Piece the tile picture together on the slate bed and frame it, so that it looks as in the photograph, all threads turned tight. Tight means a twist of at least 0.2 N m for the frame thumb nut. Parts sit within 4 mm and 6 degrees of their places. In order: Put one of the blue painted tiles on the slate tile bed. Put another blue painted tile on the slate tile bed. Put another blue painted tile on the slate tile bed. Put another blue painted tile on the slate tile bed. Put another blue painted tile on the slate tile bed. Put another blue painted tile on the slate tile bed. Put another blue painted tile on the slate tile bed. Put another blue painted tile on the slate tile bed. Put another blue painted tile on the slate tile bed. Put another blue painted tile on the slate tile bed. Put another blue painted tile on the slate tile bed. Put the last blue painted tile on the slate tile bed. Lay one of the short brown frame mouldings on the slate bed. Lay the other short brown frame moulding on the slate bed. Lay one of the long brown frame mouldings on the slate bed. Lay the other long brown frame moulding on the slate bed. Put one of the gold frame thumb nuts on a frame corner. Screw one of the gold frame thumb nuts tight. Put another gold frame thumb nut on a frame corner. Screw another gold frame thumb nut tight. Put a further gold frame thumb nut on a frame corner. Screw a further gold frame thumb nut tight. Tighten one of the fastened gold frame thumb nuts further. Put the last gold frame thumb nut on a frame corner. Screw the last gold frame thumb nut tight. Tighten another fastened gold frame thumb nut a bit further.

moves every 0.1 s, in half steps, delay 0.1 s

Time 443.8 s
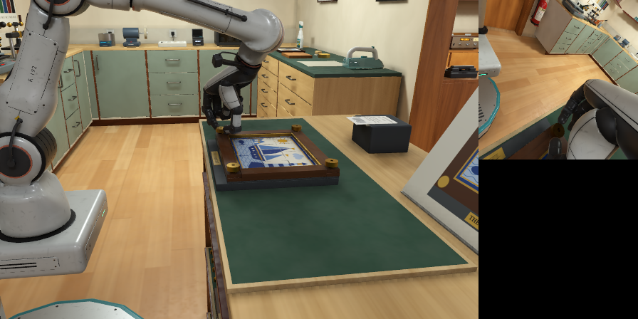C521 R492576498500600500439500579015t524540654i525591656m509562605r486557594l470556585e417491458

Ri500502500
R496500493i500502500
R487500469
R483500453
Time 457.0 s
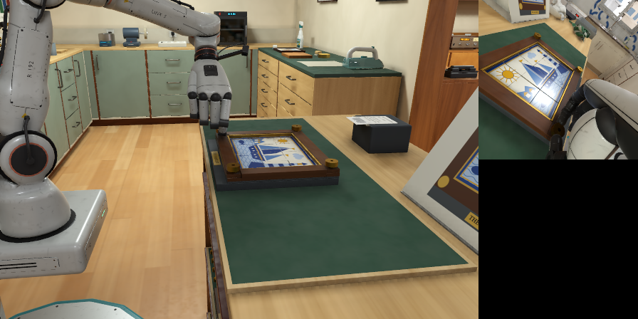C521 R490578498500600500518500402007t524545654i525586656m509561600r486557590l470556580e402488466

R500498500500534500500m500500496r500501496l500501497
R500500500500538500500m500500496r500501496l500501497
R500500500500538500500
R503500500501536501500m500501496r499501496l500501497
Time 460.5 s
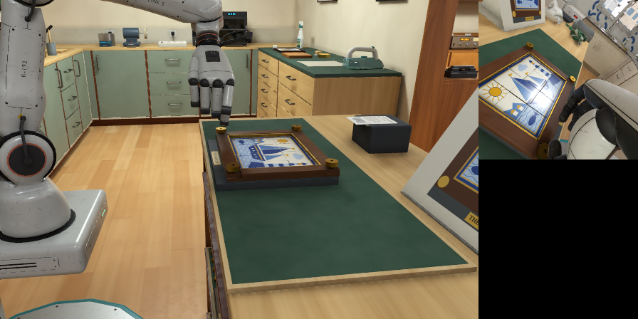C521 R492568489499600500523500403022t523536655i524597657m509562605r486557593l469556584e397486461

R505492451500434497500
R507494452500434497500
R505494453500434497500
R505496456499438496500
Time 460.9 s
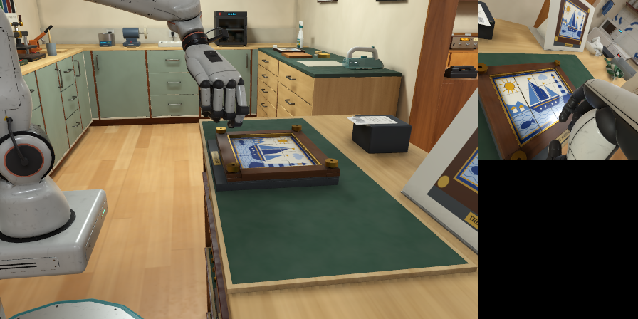C521 R494567479498600500568501426022t523536655i524597657m509562605r486557593l469556584e380485449

R505496459500444494500
R505498462502450496500
R504498466500458497500
R503498472500464497500
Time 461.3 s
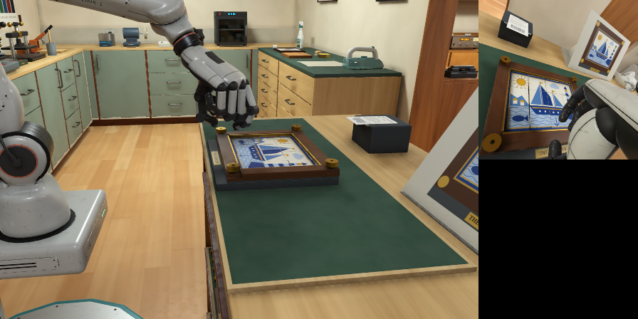C521 R495567470499600500592501462022t523536655i524597657m509562605r486557593l469556584e366487446

R503498475500468497500
R503498475500470497500
R503498477501472499500
R502498479501474499500
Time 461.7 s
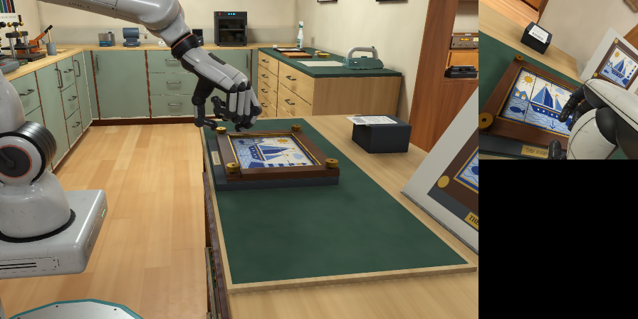C521 R496567465499600499599501487022t523536655i524597657m509562605r486557593l469556584e362488448

R503498480501476499500
R503500480501476499500
R503500480500474500500
R503500480500474500500
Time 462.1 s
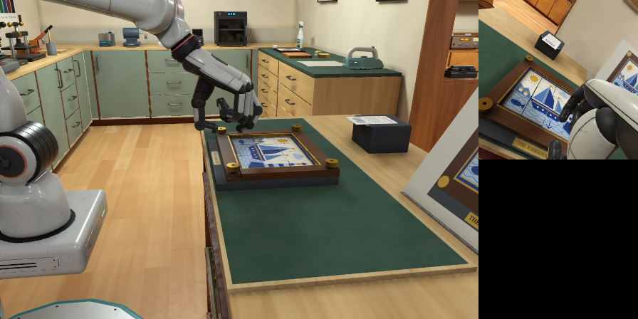C521 R496567461499600500600501507022t523536655i524597657m509562605r486557593l469556584e362488452

R503500480500476500500
R502500479500474500500
R502498479500472500500
R503500477500472500500
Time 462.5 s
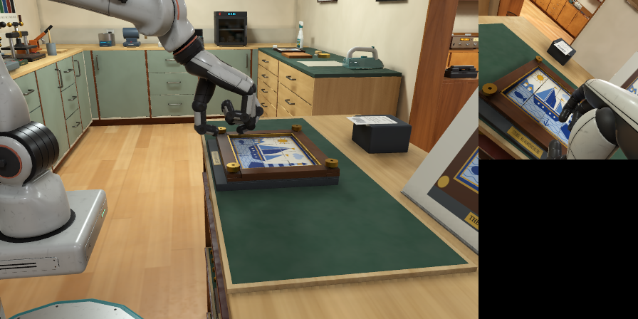C521 R497567457499600500596501527022t523536655i524597657m509562605r486557593l469556584e365487454

R503500477500470500500
R503500477500468500500
R503500475500464500500
R505502470500462500500
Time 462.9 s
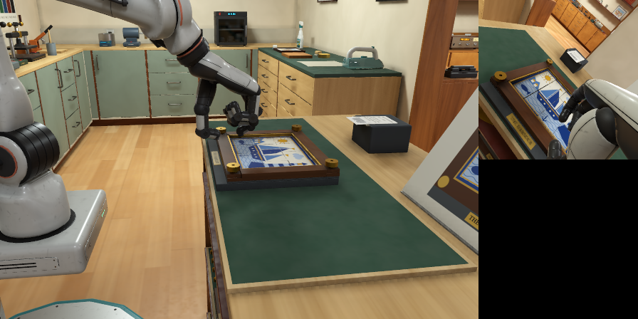C521 R498567452500600500588500548022t523536655i524597657m509562605r486557593l469556584e372486455

R506504469500460500500
R505506468500456503500
R504508466500452503500
R505510465500452503500
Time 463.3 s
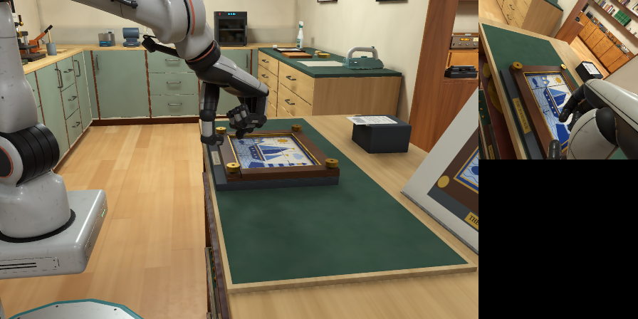C521 R499567445501600500565500576022t523536655i524597657m509562605r486557593l469556584e387485451

R505512465500450503500
R505514462500446503500
R505516462499444501500
R505514465497450503500
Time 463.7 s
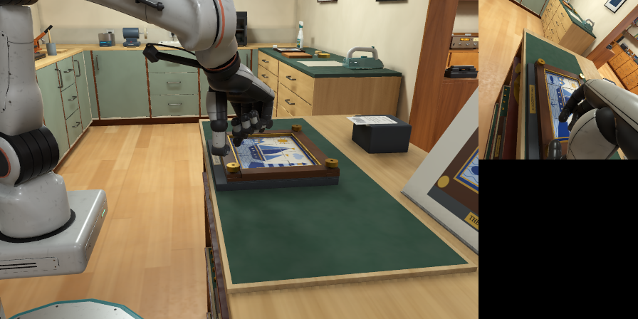C521 R500569438501600501535499594022t523536655i524597657m509562605r486557593l469556584e399487446

R503512472498460504500
R502508482498474504500
R500504492
hold
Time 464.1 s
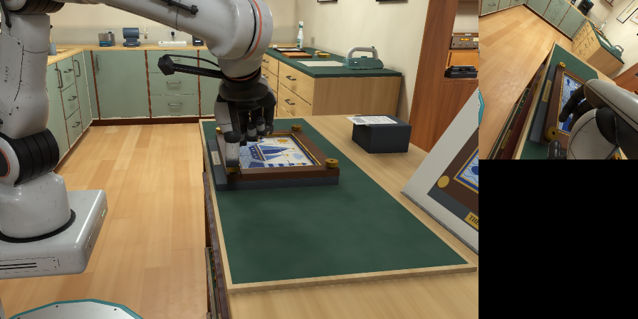C521 R501572432501600501506499600022t523536655i524597657m509562605r486557593l469556584e411490440

hold
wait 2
R497500500
hold
hold
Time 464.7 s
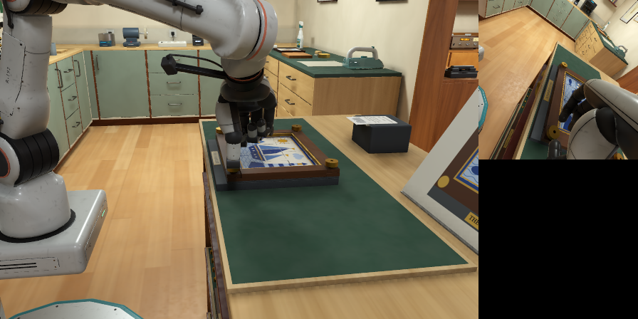C521 R501572432500600500505500600022t523536655i524597657m509562605r486557593l469556584e412490440

hold
R499502501500498500500
R498508504
R498516504
R499522501
R500522500
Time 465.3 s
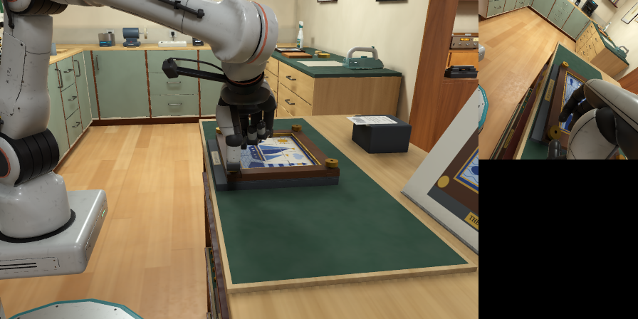C521 R501575433499600500504500600022t523536655i524597657m509562605r486557593l469556584e412490440

R500516500
R500508500
hold
Ri500499500
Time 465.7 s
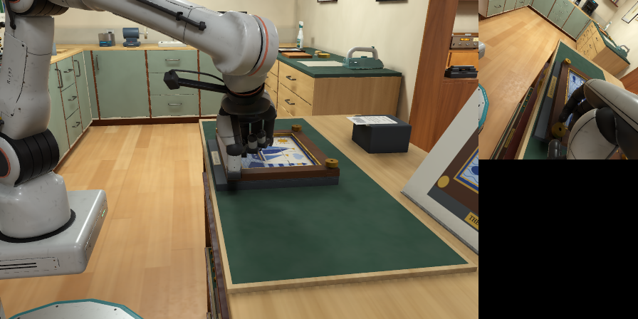C521 R501578433500600500504500600022t523536655i524597657m509562605r486557593l469556584e413491440

Rt501505500i501495500
hold
Ri501495500
Ri500495500
Rt500501500i500495500
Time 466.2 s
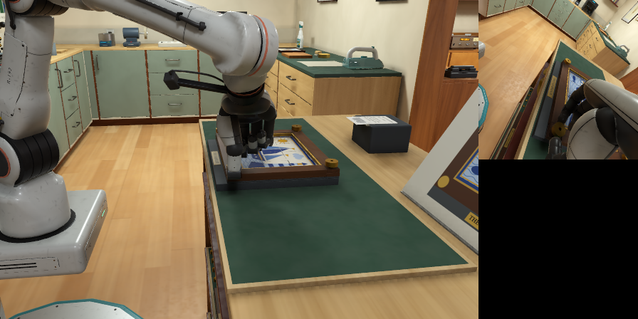C521 R501578433500600500504500600015t524541655i525592657m509562605r486557593l469556584e413491440

Rt500502500i499500500
Rt500503500i500501500
Rt500504500
Rt500504500
Rt500504500
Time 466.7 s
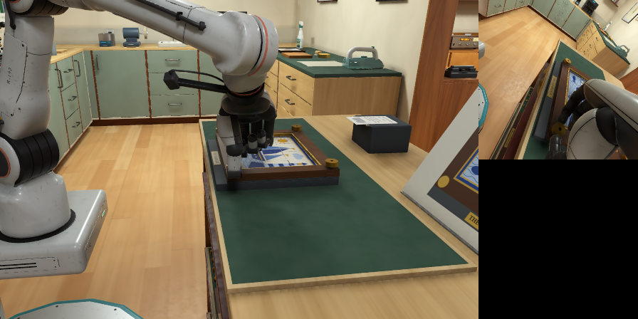C521 R501578433500600500504500600009t524546655i525591657m509562605r486557593l469556584e413491440

Rt500501498i500496498
Rt501507496i502490496m500500497r500501497l501500497
Rt502513493i503484493m500499495r500500496
Rt502515494i503484493r500500496l501501496
Rt502515494i503484493m500500495r499500496l501501496
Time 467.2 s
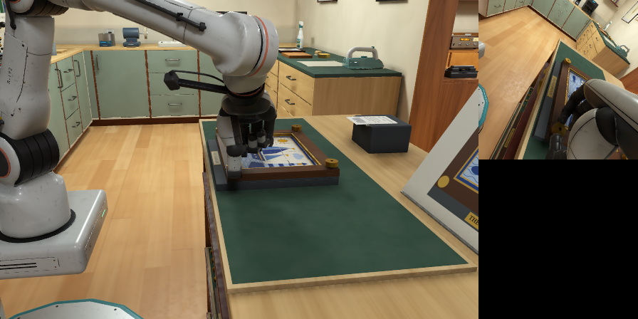C521 R501578433500600500504500600007t525547654i525588656m509562601r486557590l470556581e413491440

Rm500500496r499500496
Rm500500496r500501496l500501497
Rm500500496r500501496l500501497
Rm500500496r500501496l500501497
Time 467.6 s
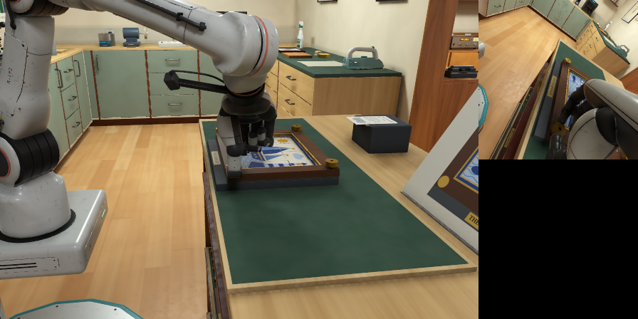C521 R501578433500600500504500600007t525547654i526588656m509562595r486558585l470558576e413491440

R497498500501514499500m500500496r500501496l500501497
R497498497501540499500m500501496l500501497
R497496497500560500500t502515493r499502498
R497496497499566499500
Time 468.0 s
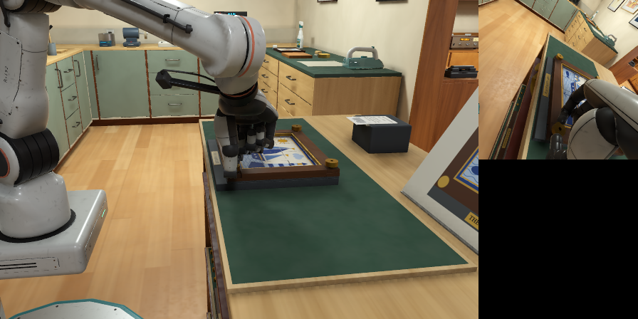C521 R501578433499600500530500595007t524547654i526588656m509563590r486559581l469559573e406488442

R497496497500566497500m500502499r499502499
R497496497500566497500
R497496497500564497500
R497496497499562496500
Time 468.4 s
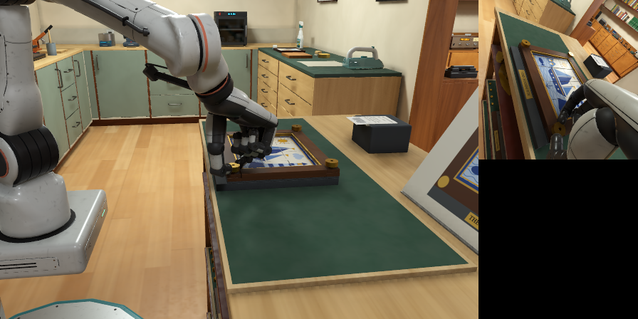C521 R501578432498600501567501574008t524547654i526588656m509564589r485560580l469559572e396486446

R497494497499556496500
R497494497497552497500
R499496499499548499500
R499494499499546499500
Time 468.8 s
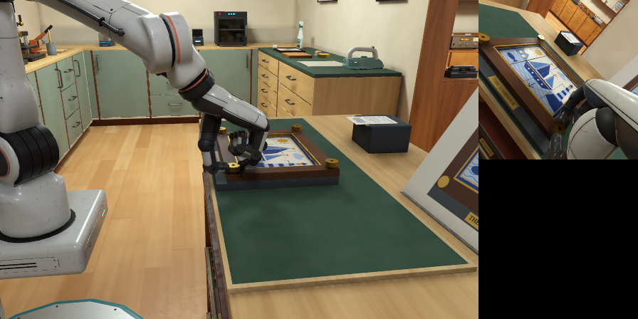C521 R500578432499600501591501541008t524547654i526588656m509564589r485560580l469559572e384485453

R499494499499542499500
R499496499497538497500
R499496499499534499500
R499494499499532499500
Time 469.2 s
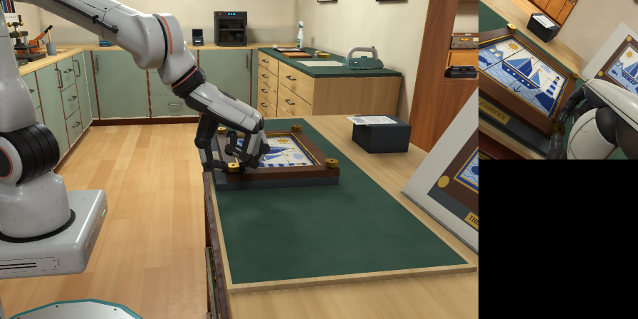C521 R500578432499600500600501508008t524547654i526588656m509564589r485560580l469559572e374486456

R499496499499530499500
R499496499500528500500
R499496499500528500500
R497496500500528500500
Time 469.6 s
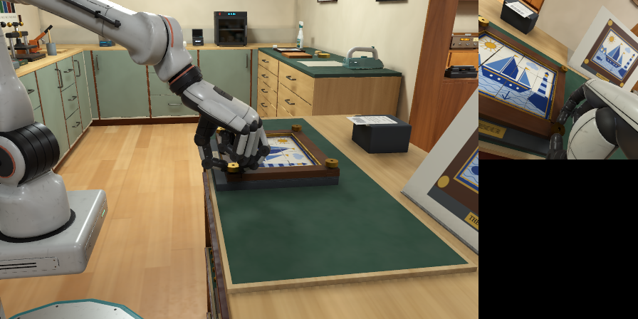C521 R500578432500600500599500489008t524547654i526588656m509564589r485560580l469559572e371486456

R497496500500528500500
R497496500500528500500
R497496500500528500500
R497496500501530501500
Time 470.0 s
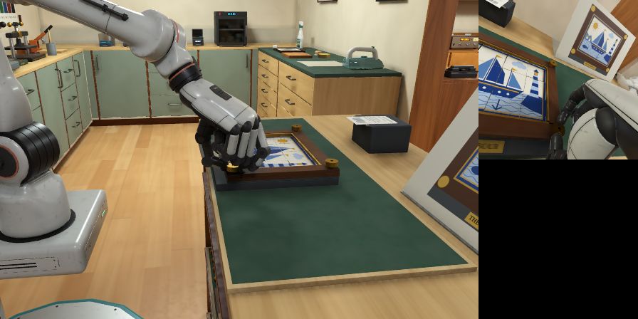C521 R500578432500600500595500469008t524547654i526588656m509564589r485560580l469559572e368487455

R497496500501532501500
R497496500500534500500
R497498500500538500500t504515493r500501499
R497498500499544501500
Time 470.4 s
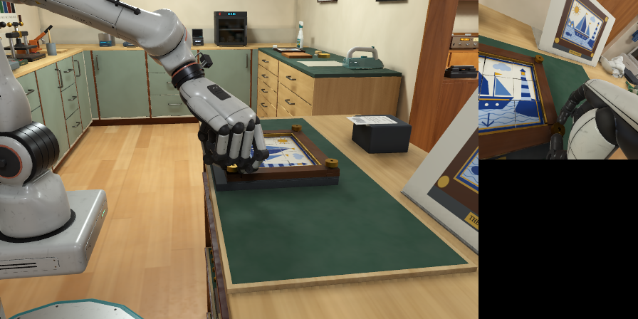C521 R500578432500600501584500446008t524547654i526588656m509564589r485560580l469559572e369487454

R499496501499550501500
R499498501501558501500
R497498503501564501500
R497498503500566503500
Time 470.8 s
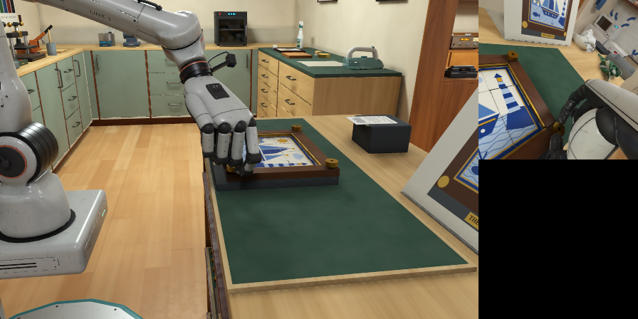C521 R499578432501600500551500414008t524547654i526588656m509564589r486561579l469559572e378485452

R499500501500568503500
R499500501500568503500
R499500501501568504500
R500500503503568503500
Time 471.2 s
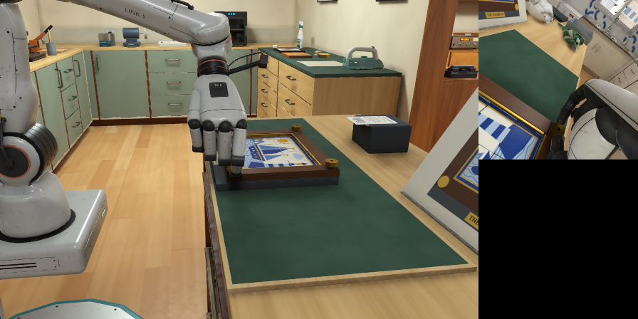C521 R499578432501600499508499400008t522547654i526587656m509564589r486561579l469559572e390485453

R503500503503568503500
R504500502503568503500t508516493
R504500502503566503500
R508500500503564503500t506515493
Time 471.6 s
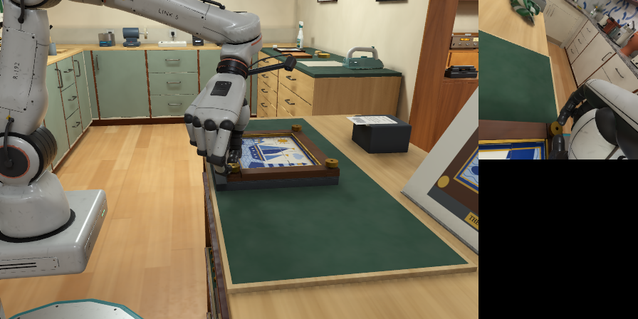C521 R498578433502600499458500409006t521547654i526586655m509564589r486561579l469559572e405488455

R507500499501548504500
R506502497501524504500
hold
R504500496
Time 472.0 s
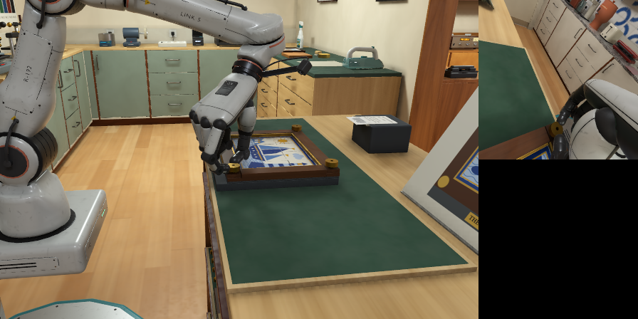C521 R499578434501600499434499425005t518549653i526586655m509564589r486561579l469559572e416491455

hold
R506500494503510500500
R506500494503532500500
R506500494503536503500
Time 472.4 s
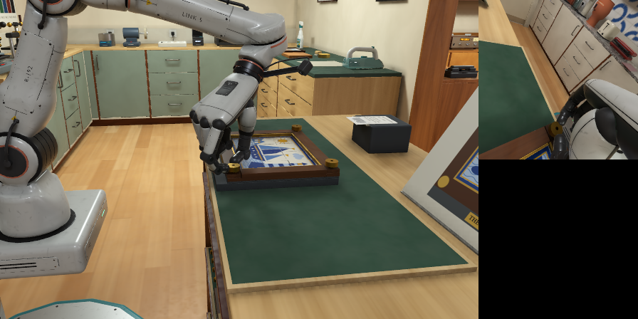C521 R498578434501600499426500432004t518549653i526585655m509564589r486561579l469559572e418492454

R507500493503520503500
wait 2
Rt506509497i501491496
Rt502503499i500497499
Rt500499500i500501500
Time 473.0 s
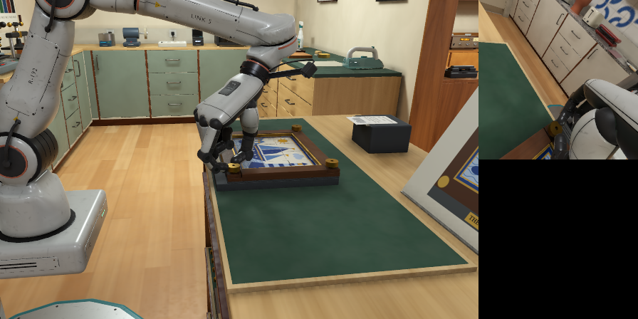C521 R499578435500600499420499439003t518550653i526585655m509564589r486561579l469559572e421493454

Rt501498500
Rt502498500i500501500
Rt502498500i500501500
Rt503494500i500505499m500499502r500499502l500499502
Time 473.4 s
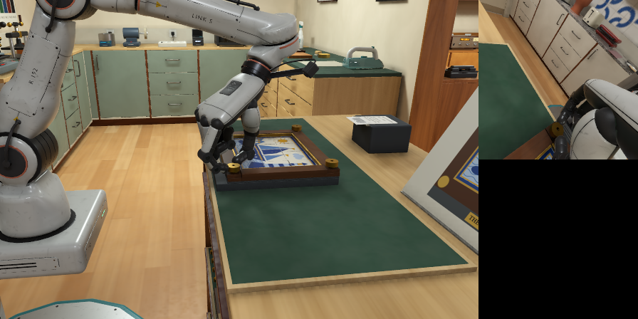C521 R499577434500600499420500439008t516546653i525588656m509564589r486561579l469559572e422493454

Rt505489502i499509500m500499508
Rt507489503i499509501m500499508r500497508l501497507
Rt505495501i499504501m499500509r500498506l501499504
Rt502500500m499499508l502497505
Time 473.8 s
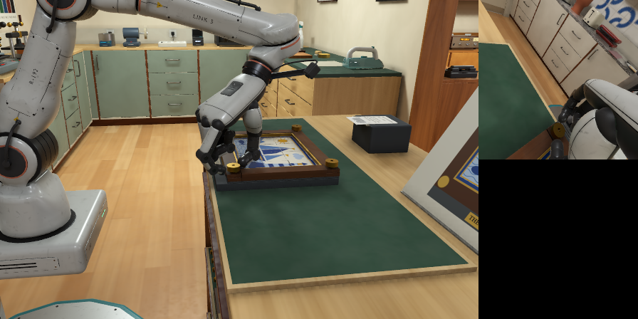C521 R500578433500600500420500439022t521536655i525596656m509563596r486559583l469557575e422493454

Rm500499507r500500503l501498504
Rt500501500m500499504l501498504
Rr500500503
Rr500500503l500500502
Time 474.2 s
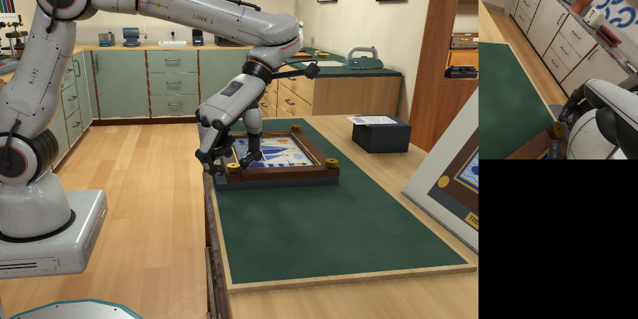C521 R500578433500600500421500439022t524536655i524597656m509562605r486558590l470554582e422493454

Rr500500503l500501502
Rr500500503
R499498499500496500500r500499502
R499496499500470500500
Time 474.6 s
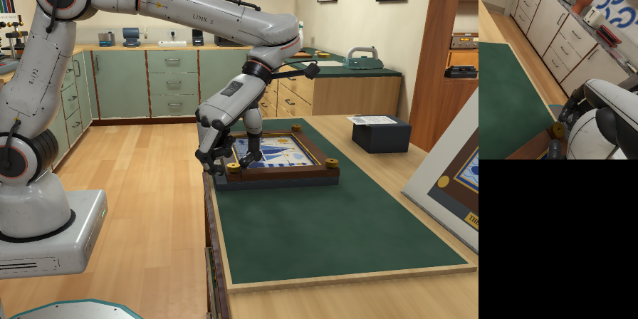C521 R499578434500600500421500439022t524536655i524597656m509562605r486558593l470555584e422493454

R500496497499444499500
R500496497500432497500
R499496499500436497500
R496496498499460499500
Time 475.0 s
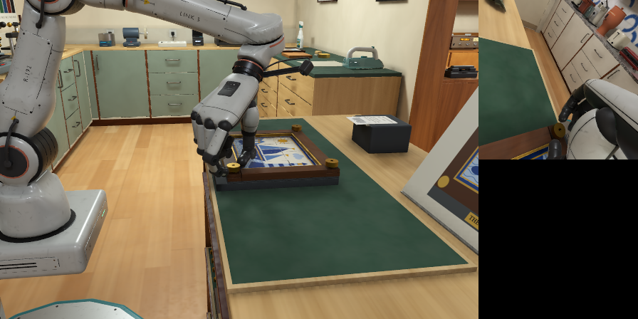C521 R500578433500600500446500416022t524536655i524597656m509562605r486557594l470555584e414490455

R497498500t501503500i500498501
Rt501505500i500496501
R499500499500500500500i500495500
Ri500494500
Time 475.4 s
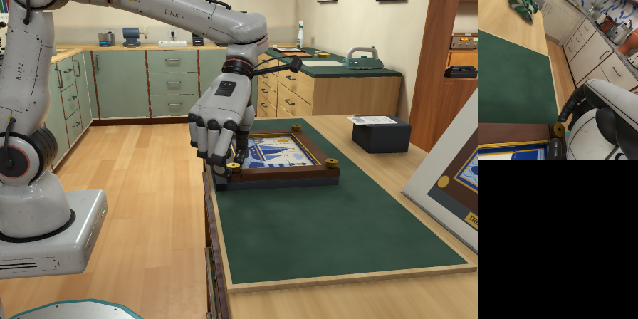C521 R500578433500600500461500408018t524539655i524595657m509562605r486557594l470555584e408488455

Rt500502500i501494500
Ri501495500
Rt500502500i501494500
Rt500498499i500499499
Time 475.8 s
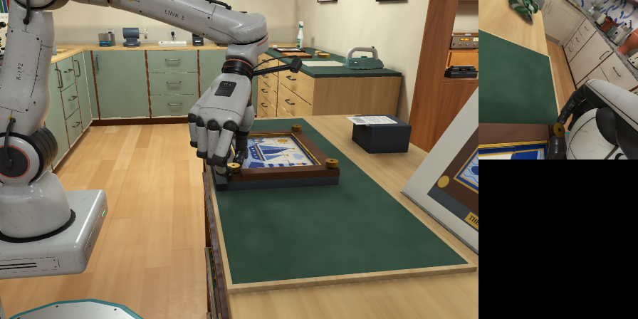C521 R499578433500600500462500408011t525542655i525588657m509562605r486557594l470555584e408488455

Rt500505498i501494497m500500499r500501498l501501499
Rt501511495i502488494m500500496r500500496l501501496
R500498500500502500500t502516494i503484492m500500495r500500496
R500498500500516500500m500500495r500500496l501501496
R501498501500530500500t502516494i503483492m500500496r500500496l501501497
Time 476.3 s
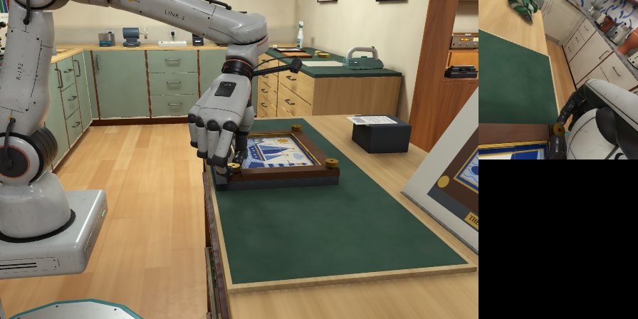C521 R499578433500600500461500408009t525544654i526586656m509562601r486557590l470556581e408488455

R501498501500536500500m500500496r500500496l501501497
R503498500500536500500m500500496r500501496l500501497
R501498499500536500500m500500496r500501496l500501497
R500498500500534500500m500500496r500501496l500501497
